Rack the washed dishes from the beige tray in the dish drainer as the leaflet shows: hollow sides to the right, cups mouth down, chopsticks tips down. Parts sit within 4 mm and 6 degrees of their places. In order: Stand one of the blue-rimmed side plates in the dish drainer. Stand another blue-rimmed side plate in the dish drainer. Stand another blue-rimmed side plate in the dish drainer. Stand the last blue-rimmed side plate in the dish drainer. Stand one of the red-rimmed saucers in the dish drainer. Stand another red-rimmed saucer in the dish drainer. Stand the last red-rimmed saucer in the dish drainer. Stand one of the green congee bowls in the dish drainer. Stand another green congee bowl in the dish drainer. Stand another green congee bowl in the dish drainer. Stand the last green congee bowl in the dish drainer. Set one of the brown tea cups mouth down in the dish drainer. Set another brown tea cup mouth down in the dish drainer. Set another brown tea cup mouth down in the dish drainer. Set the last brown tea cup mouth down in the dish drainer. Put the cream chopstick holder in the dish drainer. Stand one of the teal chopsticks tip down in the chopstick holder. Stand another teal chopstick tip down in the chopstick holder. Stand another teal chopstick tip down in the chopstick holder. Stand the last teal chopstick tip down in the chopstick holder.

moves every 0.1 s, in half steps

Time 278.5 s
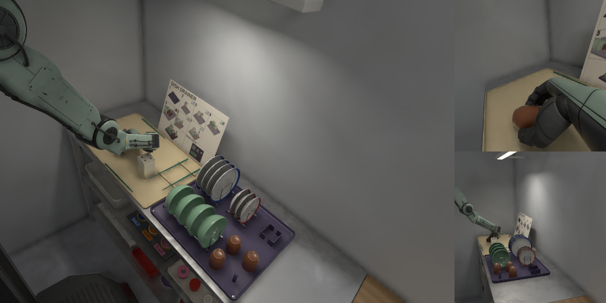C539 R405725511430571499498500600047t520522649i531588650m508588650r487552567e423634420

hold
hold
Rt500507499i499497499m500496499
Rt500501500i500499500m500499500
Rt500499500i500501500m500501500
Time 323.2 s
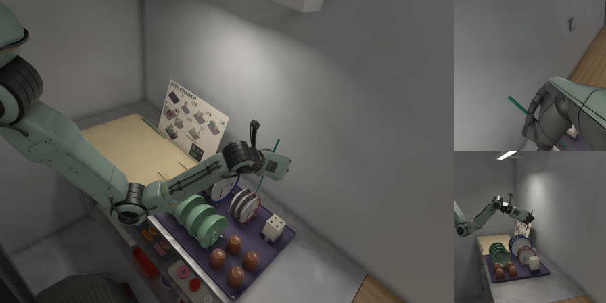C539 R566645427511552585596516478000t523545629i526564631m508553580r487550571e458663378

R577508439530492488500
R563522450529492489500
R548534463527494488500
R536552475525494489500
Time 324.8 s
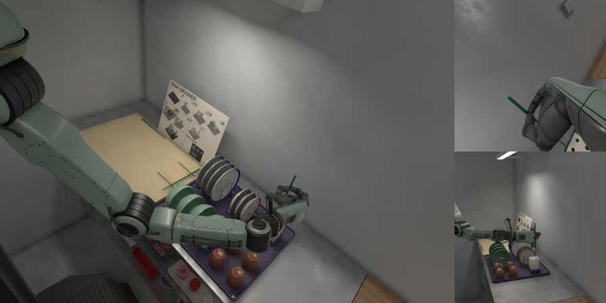C539 R583665412506516599600506493000t523545629i526564631m508553580r487550571e463660365

R498512490
R500506496
Rt500503498
R500500500
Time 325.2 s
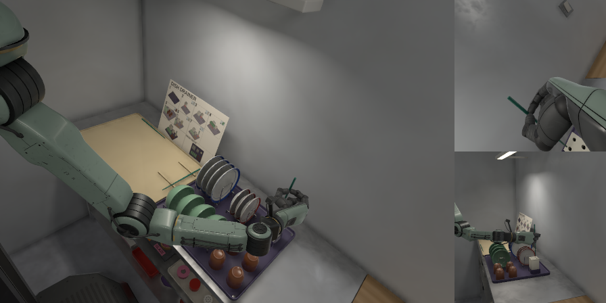C539 R583666411505516599600506494000t523545628i526564631m508553580r487550571e464659365

hold
hold
R497504496
R494508493
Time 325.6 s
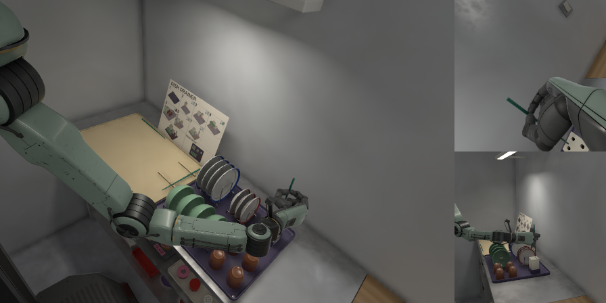C539 R582667411505516599600506494000t523545628i526564631m508553580r487550571e464659365

R495510496
R500510500
R503508504
R503508504
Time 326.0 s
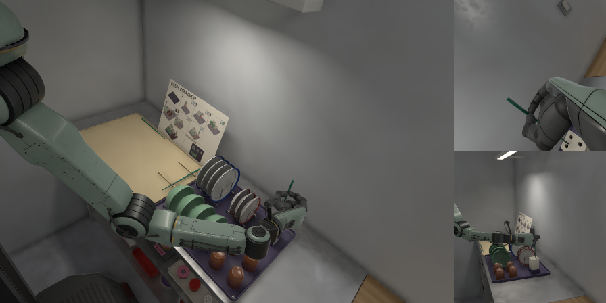C539 R582669411505516599600506494000t523545628i526564631m508553580r487550571e463659364

R503510504
R501512503
R498514499
R496516498
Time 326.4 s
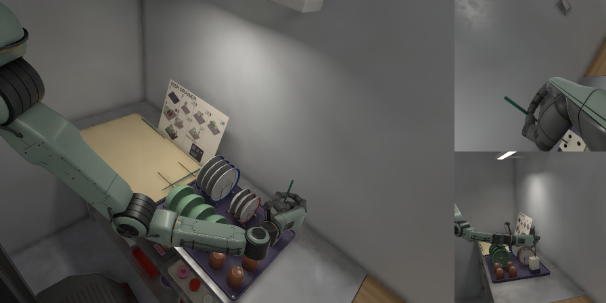C539 R582671411505516599600506494000t523545628i526565631m508553580r487550571e464659365

hold
hold
hold
R500496500
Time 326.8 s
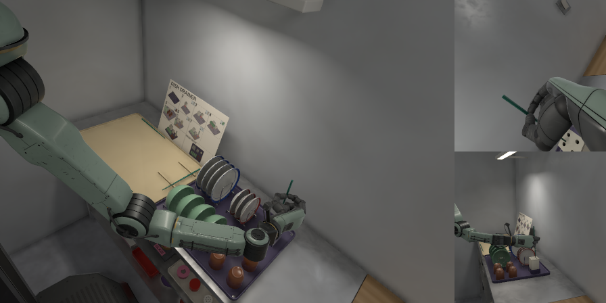C539 R582672411505516599600506494000t523545628i526565631m508553580r487550571e464659365

R500490500
R502486501
R503486504
hold
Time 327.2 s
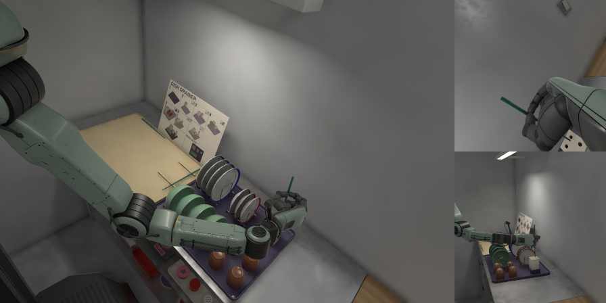C539 R583669411505516599600506494000t523545628i526565631m508553580r487550571e464659365

hold
R500500500
hold
R499498502
R495498511
R489498519
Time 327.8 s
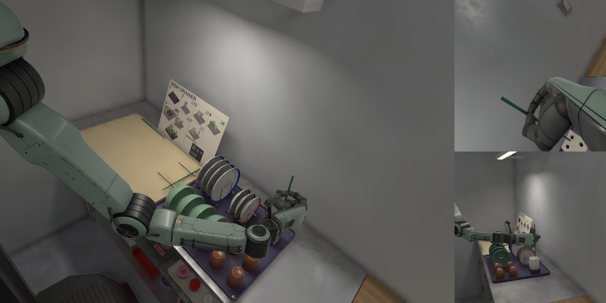C539 R582669412505516599600506494000t523545628i526565631m508553580r487550571e463659365

R488498521
R492496518
hold
R499500502
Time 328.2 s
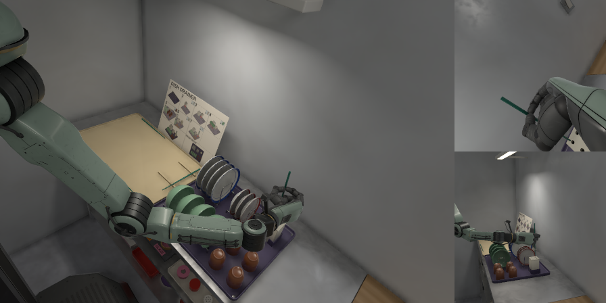C539 R580668416505516599600506494000t523545628i526565631m508553580r487550571e461661367

hold
hold
R496504498
R495510496
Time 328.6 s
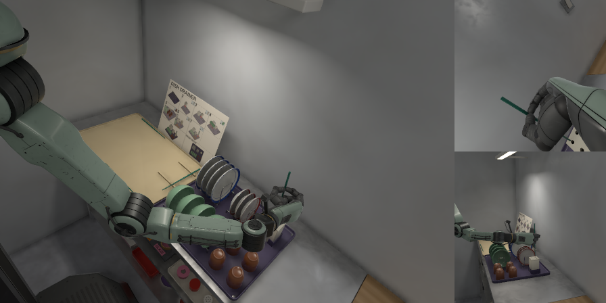C539 R580669416505516599600506494000t523545628i526565631m508553580r487550571e461661367

R497512496
R502510501
R503508504
R505508504
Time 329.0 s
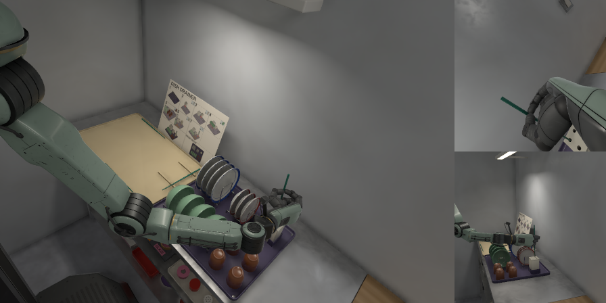C539 R580671415505516599600506494000t523545628i526565631m508553580r487550571e461661367

R503510504
R501510503
R498512499
R497512496
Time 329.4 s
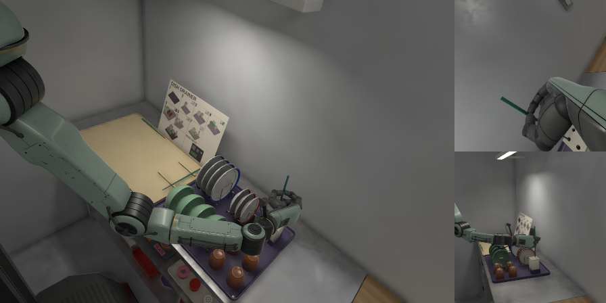C539 R581673416505516599600506494000t523545628i526565631m508553580r487550571e462661367

hold
R498502499
hold
hold
R506516496505500504500
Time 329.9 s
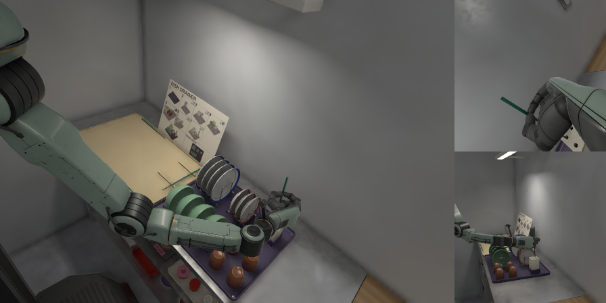C539 R580675415505516599600506494000t523545628i526565631m508553580r487550571e461661367

R511536492509500509500
R511546490508500511500t500502500i500496498
R511548490505502509500
R507548494502502505500
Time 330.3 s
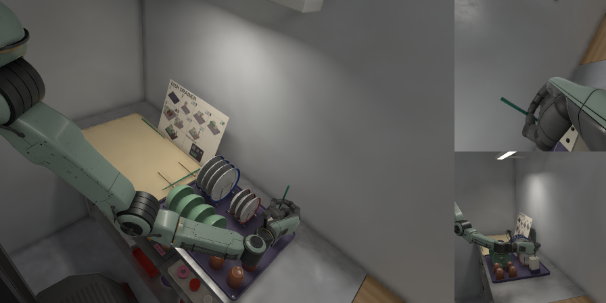C539 R583684414505510599599513494000t523545628i525564631m508553580r487550571e466657365

R504546500500500504500
R504538500
R504530500499500502500
R503524499
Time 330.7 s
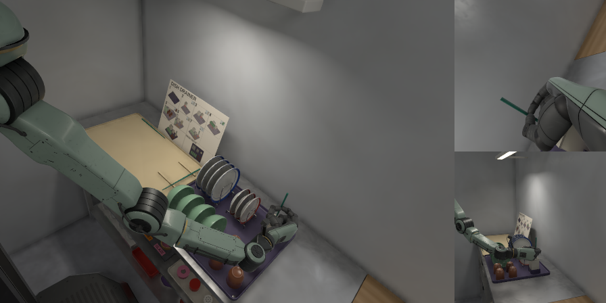C539 R584692413504509599599515494000t522545628i525564631m508553580r487550571e472652365

R500518500499500502500
R500508500
hold
hold
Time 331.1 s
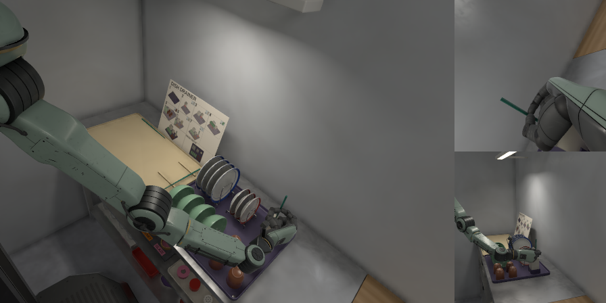C539 R584694413504510599599516494000t522545628i525564631m508553580r486550571e474650365

Rt500502499i500498498
Rt500501500i500499500
Rt500499500i500501500
hold
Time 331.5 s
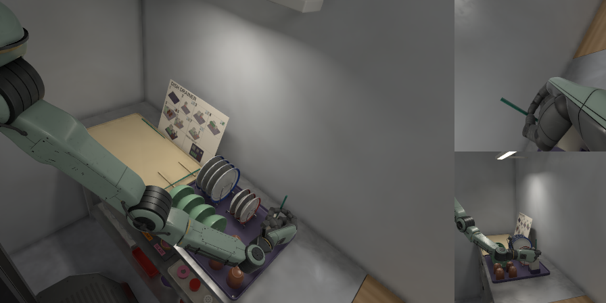C539 R584694413504510599599516494000t522545628i525565631m508553580r486549571e474650365

Rt500498500i500501500
Ri500502500
Rt500497500i499503500
Rt500494500i499508500m500500502r500500503
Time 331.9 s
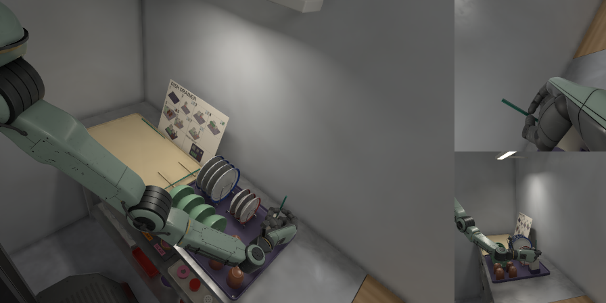C539 R584694413504510599599516494000t522542628i524568631m508553580r486549571e474650365

Rt500496500r500498504
Rt500498500m500500503r500498506
Ri500501499m500500507r500498506
Rr500500506
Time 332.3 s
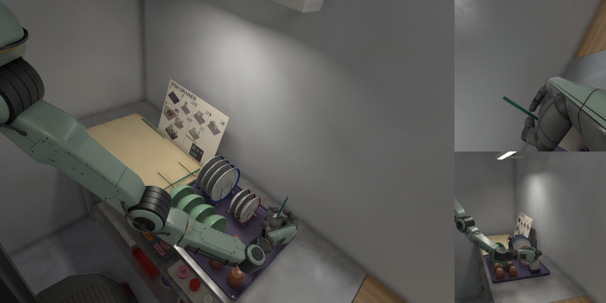C539 R584694413504510599599516494005t522539628i524573631m508553586r486547578e474650365

Rm500500505r500501506
Rr500503505
hold
R501500498
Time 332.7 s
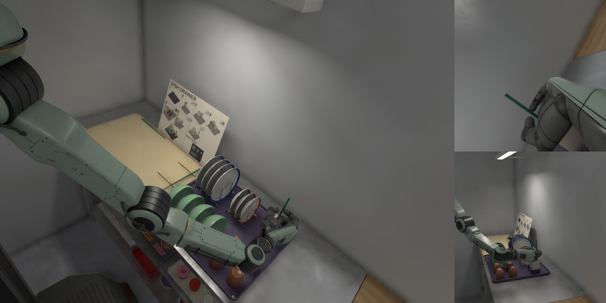C539 R584694413504511599599515494005t522539628i524573630m508553589r486548583e474650364

R501494494
R499478484
R496466476r500500499
R497462474r500499497
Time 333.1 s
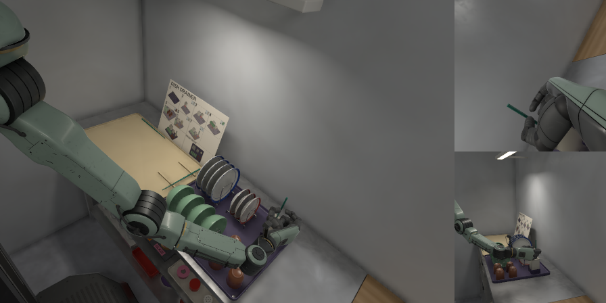C539 R583689409504510599599516494005t522539628i524573630m508553589r486549583e471653363

R497468479r500499497
R501482489
R501496498r500500499
hold
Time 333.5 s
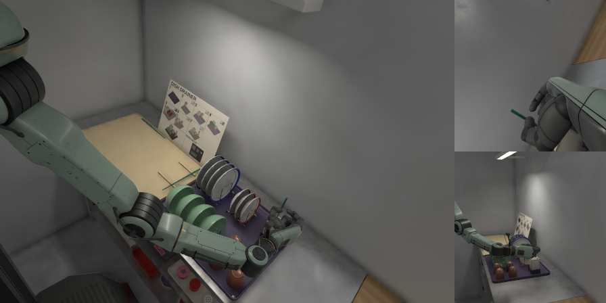C539 R584686407504510599599516494005t522539628i524573630m508553589r486548580e469655362

hold
R498500499
hold
R491500496496500500500t500497500i499503500
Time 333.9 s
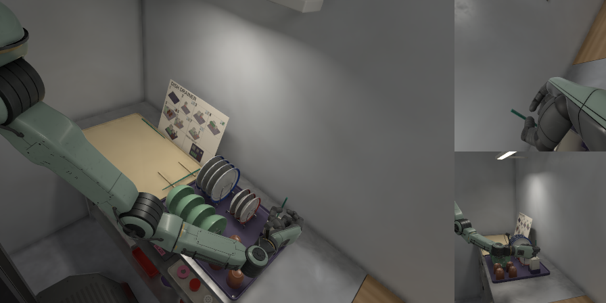C539 R583686407504510599599516494005t522539628i524573630m508553589r486549580e469655362

R475496486489500504500
R463494480485502504500t500498500i500502500
R456492482483502503500t500496500i499504500
R451492486483500503500t500496500i499504500
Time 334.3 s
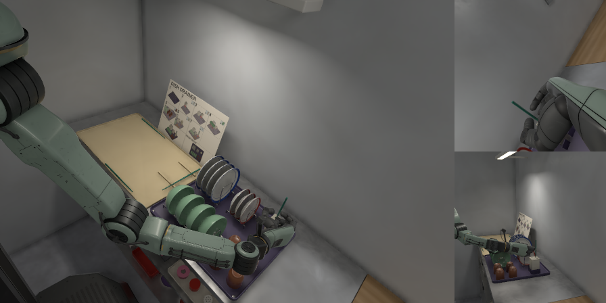C539 R575685403505522597598518491011t522535628i523578630m508553589r486549580e458663362

R451490491483500503500t500499500i500501500
R445490499482500505500t500498500i500502500
R435488507480500504500t500495500i499505500
R430488514480498504500t500493500i499506500
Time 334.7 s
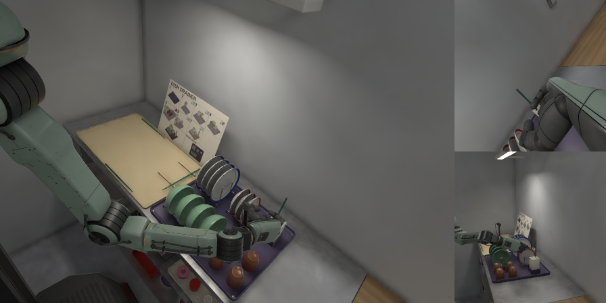C539 R562683402506537593597519486017t522531628i523582631m508553589r486549580e445670364

R425486520480498506500t501498500i500501500
R418486530478498505500t501497501i500502500
R412486538476498504500
R402486549475498506500t499494500i499506500
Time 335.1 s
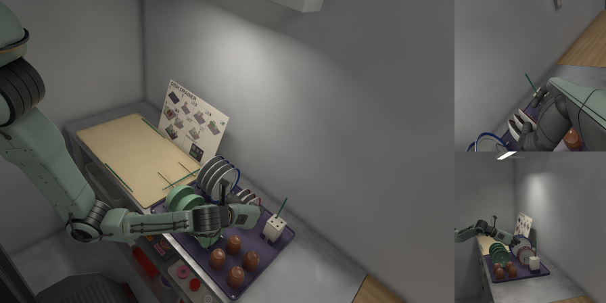C539 R543681408505553584596520482023t523527629i523585631m508553589r486549580e431676369

R395486559472500507500t500499500i500501500
R395488568472498507500t499497500i499503500
R400492573474498508500t500499500i500501500
R409496572477498507500t499495504i499505504
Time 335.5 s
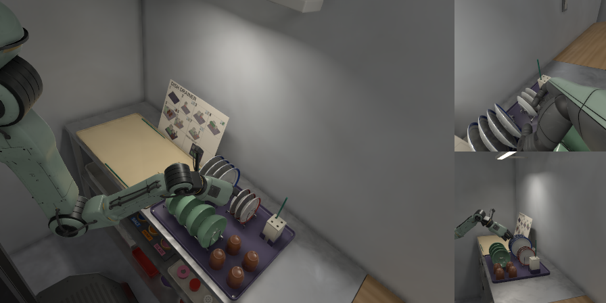C539 R520679422503570572595521476027t522524629i522588631m508553589r486549580e416679373

R419500570478498505500t497493509i498505508
R426502569480498506500t499498501i499502501
R430504569480498506500t498498503i499503503
R435508569480498506500t498496507i499505507
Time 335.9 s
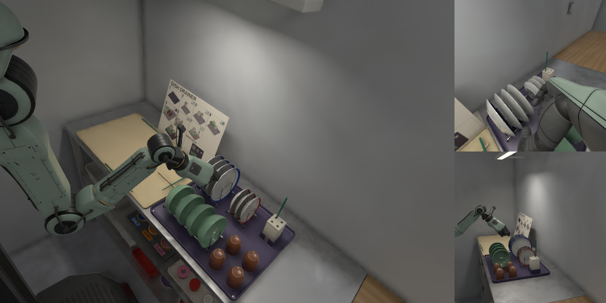C539 R503680436501581559594519472034t520519635i520594637m508553589r486549580e410680375

R439512569481498507500t499492513i499509514
R443516571481498507500t501494511i500505511
R447518572480498506500t501496507i500503506
R449524578477500507500t502498503
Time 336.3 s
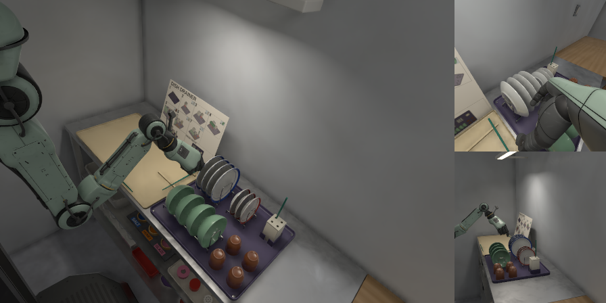C539 R491684451498589546593518468047t520511648i520602650m508553589r486549580e412679380

R450532583476500509500t501499501
R459540584477500507500t500499500
R468546582475500506500t499499500
R480554577475500506500
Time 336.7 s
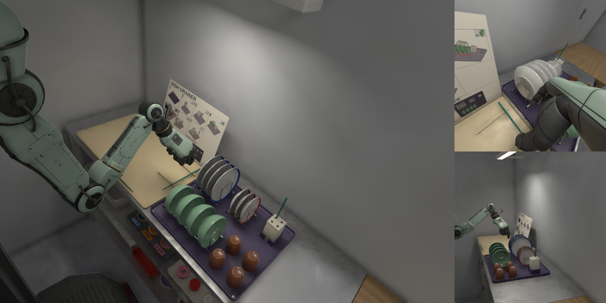C539 R482694469494596527592516464048t520510649i519602650m508553589r486549580e416677394

R491560571477500507500
R501562564480500506500
R510564555480500504500
R516564547482500505500
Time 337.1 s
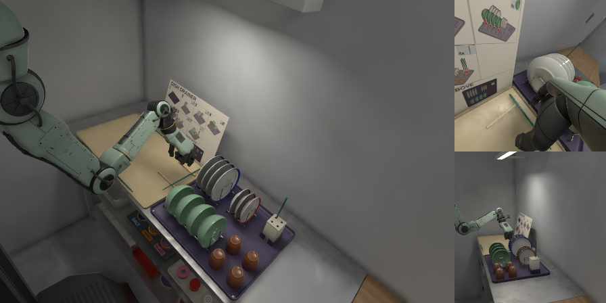C539 R482709482490599510591513461048t520510649i519602650m508553589r486549580e421671408

R516552536487500505500
R514538526492500503500
R509520513
R504506502500500500500
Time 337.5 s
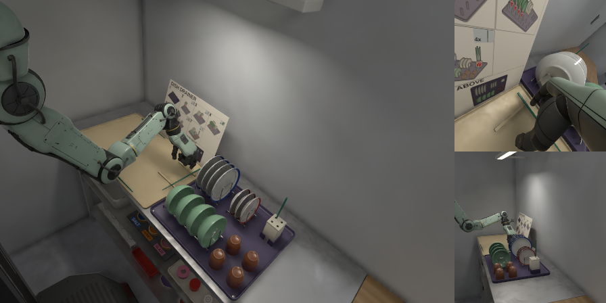C539 R485716487488599504591513460048t520510649i519602650m508553589r486549580e424667416

hold
R500500500501500498500
R500500500
hold
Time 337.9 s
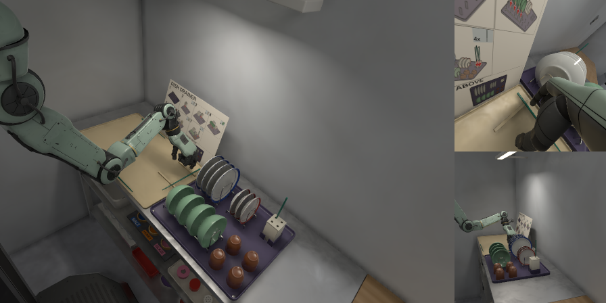C539 R485716486489599505591512460048t520510649i519602650m508553589r486549580e424667416

R504512500
R509526500
R509528500
R507522499
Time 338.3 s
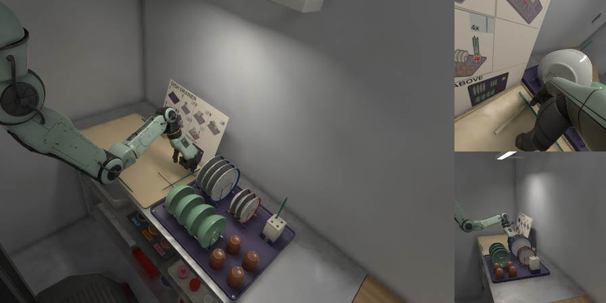C539 R486721486489599505591512460048t520510649i519602650m508553589r486549580e424667416

R504516500
R500512500
R496508500
R493504501
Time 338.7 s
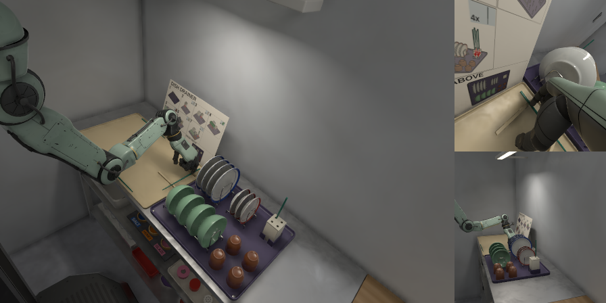C539 R486723486489599505591512460048t520510649i519602650m508553589r486549580e424667415

R488502503
R485502504
R475502506
R466502506
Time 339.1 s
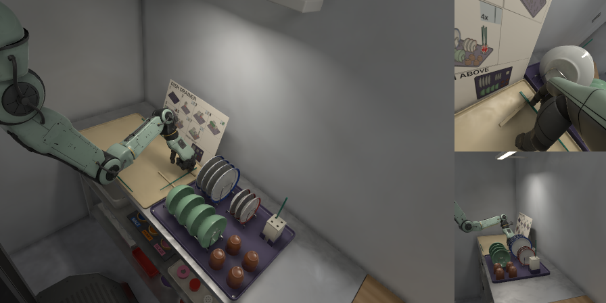C539 R482723488489599505591512460048t520510649i519602650m508553589r486549580e423668415

R473494505
R489484504
R501474503
R504470500
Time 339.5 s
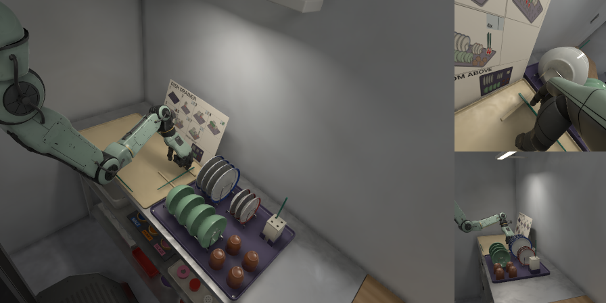C539 R480719488489599505591512460048t520510649i519602650m508553589r486549580e422668415

R503480499
hold
hold
R503494499497504501500
